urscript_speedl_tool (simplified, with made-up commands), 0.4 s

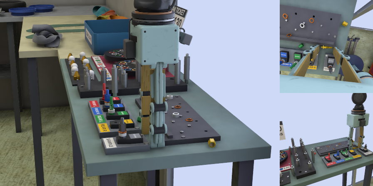R 27 384 966, 0 100 0, 22 0 -98, 66. Camera 1208, 0 29 96, 100 0 0

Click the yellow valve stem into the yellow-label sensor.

speedl(in_tool([0.000, 0.000, -0.001, 0.00, 0.00, 0.00]), a=5)
rq_move(188)
